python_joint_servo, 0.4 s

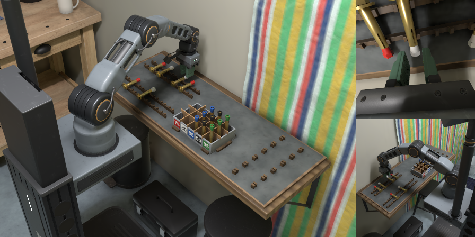R joints -14 56 67 0 57 15, 624 136 57, -1 -1 -100, 2 100 -1, 25. Torso joints 541. Base. Camera -535 -1077 1216, 51 56 -65, 74 -67 1
arm.servo_j([-0.237, 0.981, 1.168, -0.005, 1.002, 0.256])
arm.gripper.move(0.025)
torso.move(0.541)
base.move(0.000, 0.000, 0.000)

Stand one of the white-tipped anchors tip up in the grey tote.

arm.servo_j([-0.237, 1.033, 1.153, -0.005, 0.966, 0.255])
arm.gripper.move(0.022)
